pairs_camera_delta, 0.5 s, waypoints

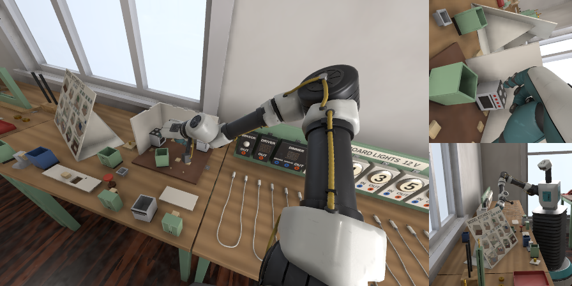R -177 -12 606, -20 28 94, -94 -32 -11, 73, tips 15 -13 123, 15 106 124, 6 44 74, -10 40 66, -21 39 60. Base. Head -45 30. Camera 504, 13 -79 -60

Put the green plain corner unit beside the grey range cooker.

position x=-1 y=+0 z=+0 grip=-1 thumb thumb_x=+0 thumb_y=+0 thumb_z=+0 index index_x=+0 index_y=+0 index_z=+0 middle middle_x=+0 middle_y=+0 middle_z=+0 ring ring_x=+0 ring_y=+0 ring_z=+0 little little_x=+0 little_y=+0 little_z=+0 | base forward=-47 left=-76 turn_left=+9.7
